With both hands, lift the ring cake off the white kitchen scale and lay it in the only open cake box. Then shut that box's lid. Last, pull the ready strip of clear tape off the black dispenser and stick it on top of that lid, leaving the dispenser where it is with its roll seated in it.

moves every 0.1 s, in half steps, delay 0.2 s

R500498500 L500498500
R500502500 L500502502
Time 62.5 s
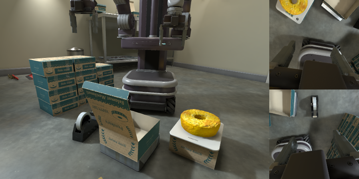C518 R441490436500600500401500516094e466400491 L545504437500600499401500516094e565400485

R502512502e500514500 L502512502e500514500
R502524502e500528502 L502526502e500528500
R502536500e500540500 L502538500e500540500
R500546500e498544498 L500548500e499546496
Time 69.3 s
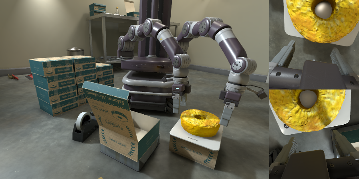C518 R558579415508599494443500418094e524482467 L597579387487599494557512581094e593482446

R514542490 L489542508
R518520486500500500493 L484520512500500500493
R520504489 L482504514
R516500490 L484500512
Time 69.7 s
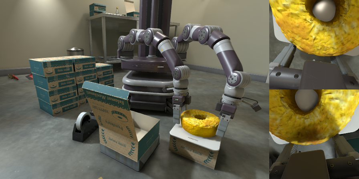C518 R560591413509599494443500418089e526494465 L596592388487599494556512582089e593490444

R511498494 L489498508
L493500505500500500500
hold
hold
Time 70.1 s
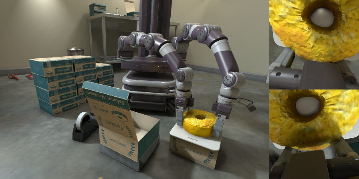C518 R563592412508600495443500418085e527499465 L593592390487599494557512581085e591489444

R507488495496500497500 L495490507
R509478495 L493482509502500500500
R505466495 L491470507
R501456494 L489462506
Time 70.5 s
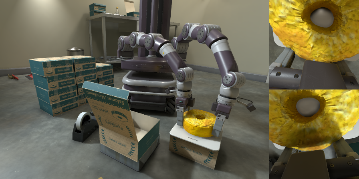C518 R563591411508600494443500418085e527499465 L593592390487599494557512581085e591488444

R497448493 L487454504
R497448495 L485454504
R497454495 L488460502
R497466495 L489470504
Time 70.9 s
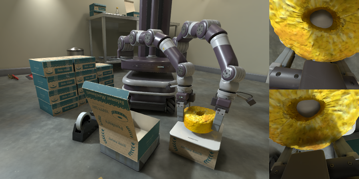C518 R563585411508599494443500418085e526493465 L592585390488599494557512581085e590482446

R498478498 L491482505
hold
hold
R505494497
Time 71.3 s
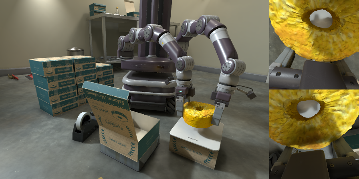C518 R561579411508599494443500418085e525488466 L590579390488599494557512581085e589478447

R503492496 L493496503
R493490495 L484494502
R479486493 L472490500
R461484492498498498500 L456488498
R447482490 L442486498500498502500
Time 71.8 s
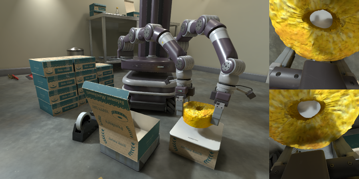C518 R560579411508599494443500418085e525487466 L589579390488599494557512581085e588478447

R431482490 L426486495
R419480488500500500500 L412484495500498500500
R411480487500498502500 L404486494
R407482488500498502500 L400486495498498502500
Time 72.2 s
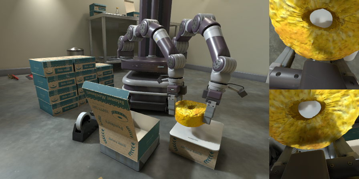C518 R549577410509599494443500418085e519481464 L578577389488599493556513582085e582476447

R405484488500498502500 L400488495
R403486488 L400488493
R403490486500498502500 L398492493500498500500
R403492488 L398494493498498500500
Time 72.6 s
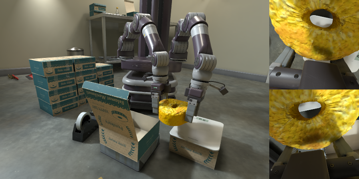C518 R530574408507600495444500417085e508475462 L559575387488599492555513582085e571476447

R403494488500498502500 L398496493
R403496488500498502500 L398496493498498502500
R407498488 L402498494
R411496489500500502500 L406500492
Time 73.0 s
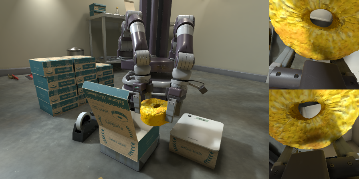C518 R509574406506600496445500416085e497473461 L539575386489599491555513583085e560479447

R421496490500498502500 L416498494
R435496490500498502500 L430498496498498502500
R453496493 L446496498
R466496495 L460496498
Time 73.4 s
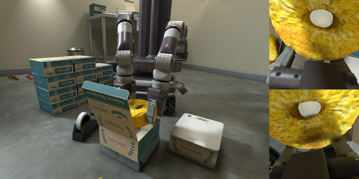C518 R491574404505600497446500416085e487473459 L520575384489599490554514583085e550487447

R482496497 L478496501
hold
R502494498
L496494501
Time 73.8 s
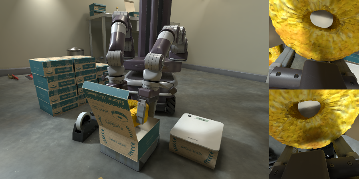C518 R483574403504600497446500416085e482474459 L513576384490599489553515583085e545491447

R504496499 L496496501500500502500
R504510499500500502500 L494508499499502504500
R504524499500502502500 L492522499
R504536499 L494532501
R502538500500500500500 L496536501498500502500
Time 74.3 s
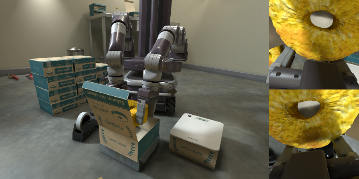C518 R482575403503600498446500416085e482475459 L512577383489599489553515583085e545491447

R502540500 L496542501
R504540499 L496542501
R504542499 L495542503
R502540498 L495540503
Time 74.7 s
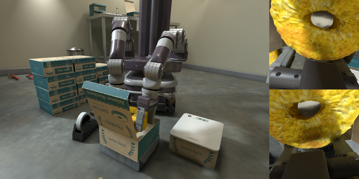C518 R482584403503600499446500416085e483482457 L512585383488599488554516583085e545498446

R502540498 L496540501
R502538498 L496538501
R504532499 L498534502
R505524497 L498526502
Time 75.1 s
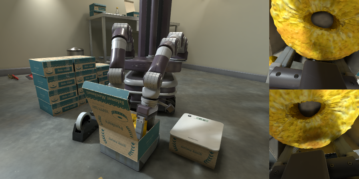C518 R482594403503600499446500416085e483489455 L512594383488599488554516583085e545506446

R505518497 L496518501
R502514498 L496514501
R502506498 L496506501
hold
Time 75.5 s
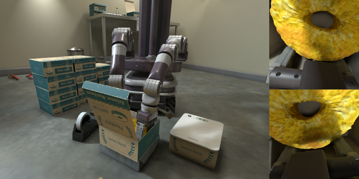C518 R483600403503600499446500416085e483495454 L512601383488599488554516583085e545513446

hold
R500490500500500500509 L500496502500500498509
R498480502500500502500 L504490501
R498458500 L504474503500500498500
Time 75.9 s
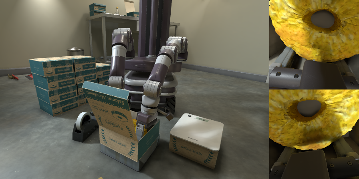C518 R482602403503600498446500416085e483496454 L512602383488599488554516583085e545515446

R500436500 L502454502
R500414500 L498428500
R496400497498500498500 L500412502
R477404491489498492500 L508402503
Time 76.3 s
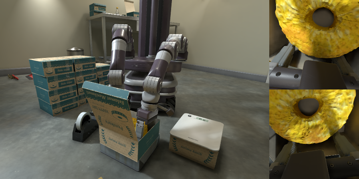C518 R482593404502600498446499416094e483490455 L512596383490599488554516583094e545510446

R454418483478496487500 L521406509
R431438474465496477500 L548428519
R414450463456494471500e415462526 L577448529e521452507
R408456454450494470500e409488525 L594462536e552422520
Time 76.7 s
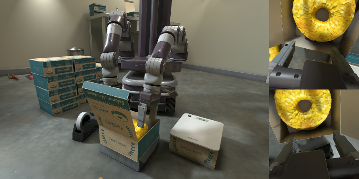C518 R476575401509599487447494415094e478474460 L515577384489599488554516583094e546492447

R411452445446494470500e414512524 L597464538e552414516
R423444430444494470500 L597464538e550420515
R441442419447494472500 L596468536
R483452421459494478500 L594468534
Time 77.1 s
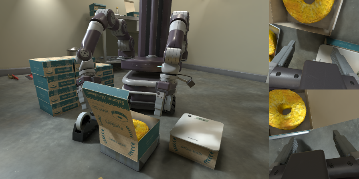C518 R457565391530584454447475419094e461471465 L534570391489599488554516583094e556474451

R522468432474496486500 L586470531
R544484450487498494500 L569476526
R543494468 L548484517
R528498486 L527492510
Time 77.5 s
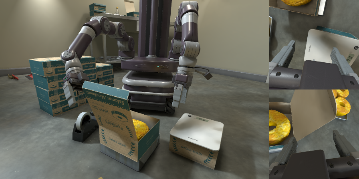C518 R455557376542565437446462425094e453480465 L552563397489599488554516583094e566462456

R511498496
hold
hold
L500498500
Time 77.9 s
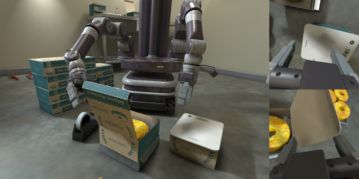C518 R460557373542565436446462425094e456481463 L556562399489599488554516583094e570459458

hold
R505490507500500500483
R511478520
R521464537500500500460
R532456557502500500471
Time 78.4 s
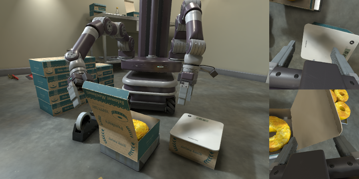C518 R460556374542564436446462425080e457481463 L556562399490599488554515583094e570459458

R544460573502498500483
R551476582
R554500587
R554522585
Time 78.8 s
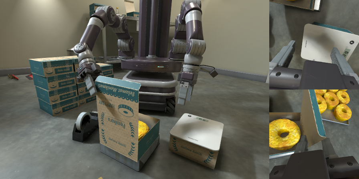C518 R468548386542565436446462425037e461467470 L556562399490599488554515583094e570459458

R550542576502498500510
R539554562
R531562549500500498515
R525564538
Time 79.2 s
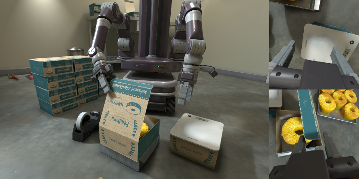C518 R478554402542565437446462425047e466461477 L556562399490599488554515583094e570459458

R516564527500500500517
R510566518
R502558516502500500505
R493546521
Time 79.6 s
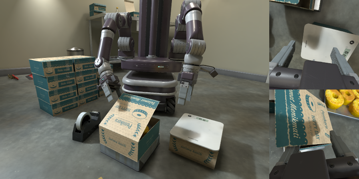C518 R482568408543564436446462425079e469472483 L556562399490599488554515583094e570459458

R485532520500500500500
R481522517
R477516517
R471510518
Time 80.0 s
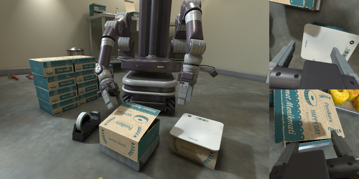C518 R481577412543565437446462425084e469482485 L556562399490599488554515583094e570459458

R467504521504504501500e484502514
R460496526514508500500e488486514
R460488526528518500500
R464484523542526502500
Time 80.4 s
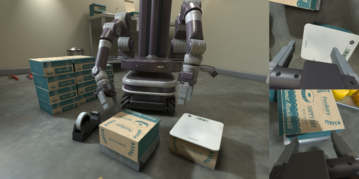C518 R474579416542566438445464425084e466485488 L556562399490599488554515583094e570459458

R469482522550532501500
R471478522552532502500
R472478524554534502500
R474478523554534502500
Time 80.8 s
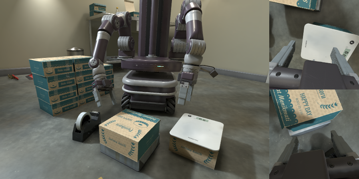C518 R467576422532583453431487429084e465474486 L556562399490599488554515583094e570459457

R476476523555532500500
R476476525555532500500
R474480527552534502497
R470484528550538505500
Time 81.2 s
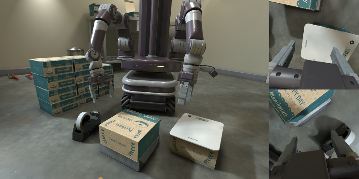C518 R462572427525595481416511447084e463463477 L556562399490599488554515583094e570459457

R466492527542542506492
R462506527531544511500
R459520528520544513489
R458530526510544518500
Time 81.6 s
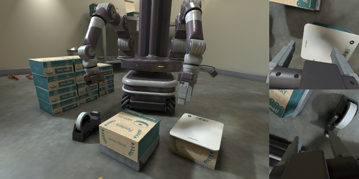C518 R455570432521598506405521478073e461463473 L556562399490599488554515583094e570459457

R458536524503544519488
R458538522501542520500
R463534521501538518494
R469526518502532514500
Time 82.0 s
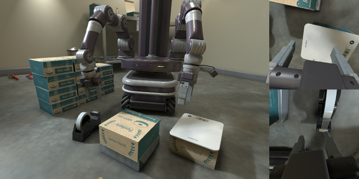C518 R446576437512599508401511511050e458465472 L556562399490599488554515583094e570459457

R480516511501520510500
R491506505
R498500502500502502500
hold
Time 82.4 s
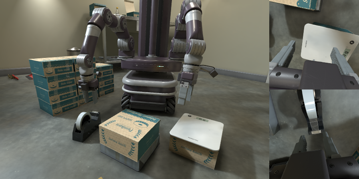C518 R441582441504600507405502530044e456468472 L556562399490599488554515583094e570459457

hold
R500510500
R500524500500500500497
R500540500502500500500
R500548500
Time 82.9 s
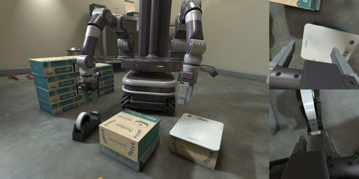C518 R440583441504600507405501531044e456469472 L556562399490599488554515583094e570459457

R500548502
R500544502500502500500
R500534500
R500526500
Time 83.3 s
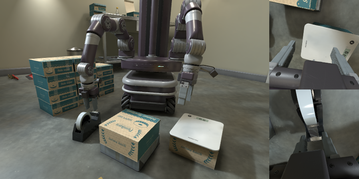C518 R440593441504600509405501531041e454477469 L556562399490599488554515583094e570459457

hold
R500504500
R500498500
R500498500500500500495
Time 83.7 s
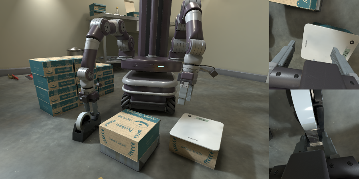C518 R440598441504600509405501531041e453482467 L556562399490599488554515583094e570459457

hold
hold
R500498500498500502495
hold
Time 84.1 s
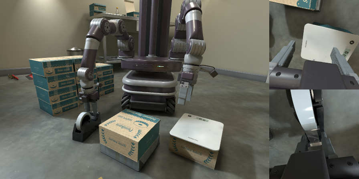C518 R440598441504600509405501531036e453482467 L556562399490599488554515583094e570459457

R500498500500500500495
hold
R500498502500500500495
hold
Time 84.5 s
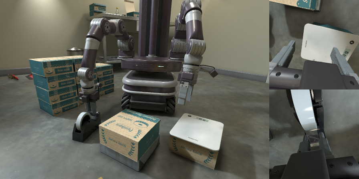C518 R440598440504600508405501532026e453482468 L556562399490599488554515583094e570459457

R500498500500500500495
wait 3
R502496502504500499500
R502494502508500497500
R502494502511500494500
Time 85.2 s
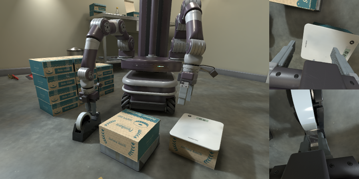C518 R440598440504600508405501531023e453482467 L556562399490599488554515583094e570459457

R502492502513500494500
R502490502513502494500
R501490504513502494500
R501488506513500494500
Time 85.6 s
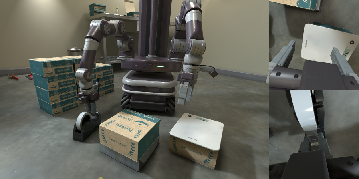C518 R440598441507599515405502531023e453484466 L556562399490599488554515583094e570459457

R503482508513500496500
R504476511511502496500
R504474511507502495500
R501480506502500498500
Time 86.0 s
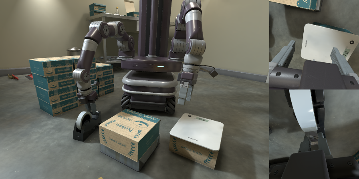C518 R441597442511597523405503531023e453486465 L556562399490599488554515583094e570459457

R500482502
hold
hold
hold
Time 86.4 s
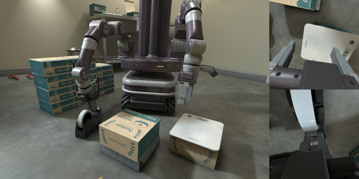C518 R441594444513595527405504532023e452484466 L556562399490599488554515583094e570459457

R499496496496500501500 L486500510501492504496
R499498496494500501500 L467502521501484508487
R499498494492500503500 L444506536502472512500
R499498496492500503500 L426508550504464517489
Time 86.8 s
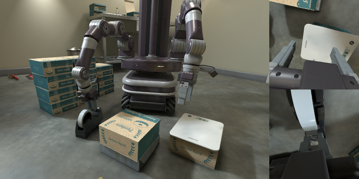C518 R441594443512596526405503532023e453484466 L555562400489599489552516584090e569459458

R497498493492500503500 L412508560507456521500
R497498493492500503500 L404510563509452524489
R497498493492500503500 L402510564511452524500
R499498496492500503500 L402510564513452524490
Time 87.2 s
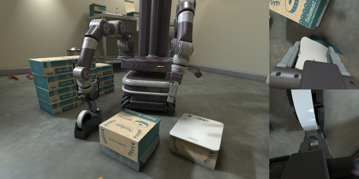C518 R441595443511597521405503532023e453483466 L541564409481597487528518594070e564456462

R499498496493500505500 L402510564514452526500
R499498496493500505500 L400512564514452526489
R497496493493500503500 L400516562516452527500
R497496493492500503500 L399520558518450529490
